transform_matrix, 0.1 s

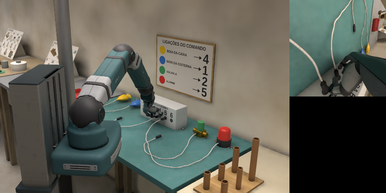R 258 691 46, 68 27 -68, -67 61 -43, 17, tips 17 24 106, 17 69 108, 7 43 72. Base. Camera 362 -1033 757, -10 94 -32, 99 10 0
matrix: -0.303 -0.669 0.679 0.258 -0.747 0.609 0.267 0.691 -0.592 -0.426 -0.684 0.046; gripper: 0.017; thumb: 0.017 0.024 0.106; index: 0.017 0.069 0.108; middle: 0.007 0.043 0.072
base: 0.000 0.000 0.000

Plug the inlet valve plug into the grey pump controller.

matrix: -0.299 -0.671 0.678 0.257 -0.748 0.606 0.269 0.690 -0.592 -0.427 -0.684 0.048; index: 0.017 0.070 0.108; middle: 0.007 0.044 0.073
